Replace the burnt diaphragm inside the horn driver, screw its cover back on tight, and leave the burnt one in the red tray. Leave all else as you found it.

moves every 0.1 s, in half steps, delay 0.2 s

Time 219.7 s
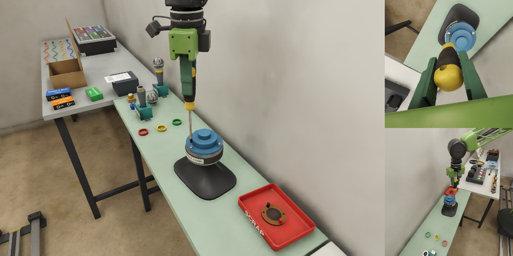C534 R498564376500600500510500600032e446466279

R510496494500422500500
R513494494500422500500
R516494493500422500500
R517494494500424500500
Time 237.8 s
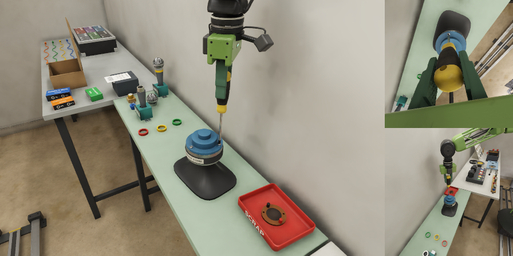C534 R517568377499600501453500412032e458475282

R498508499500580500500
R500508500501582503500
R500508500499582502500
R499508502499580502500
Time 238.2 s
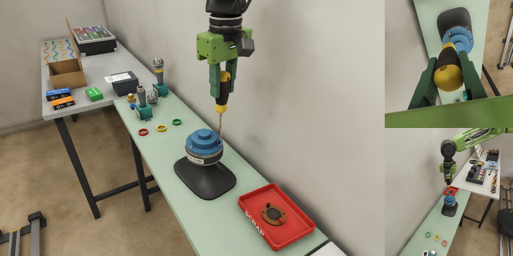C534 R517568377500600501411500454032e458474282

R499508502499580502500
R499508502499582502500
R499508502499582502500
R499508502500580500500
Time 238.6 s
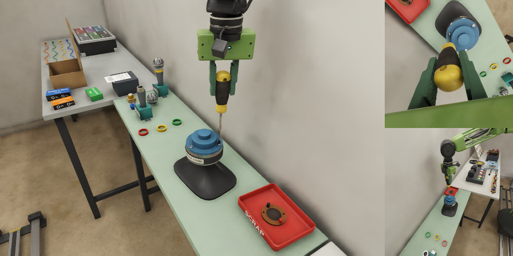C534 R517568377500600500401500513032e458475282

R499508502499580502500
R499508502499580502500
R500508500499580502500
R500508500500582500500
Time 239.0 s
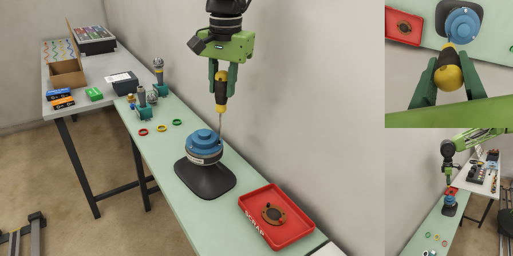C534 R516568377500600500425500567032e458475283

R499508502500582500500
R501508503499580502500
R502508501499580502500
R502508501500582500500
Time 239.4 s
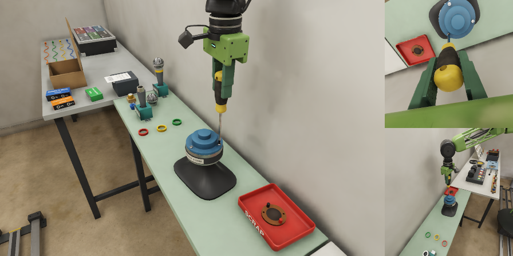C534 R516568378500600500477500597032e458475283

R500508500500582500500
R502508501500580500500
R502508501500580500500
R502508501500582500500
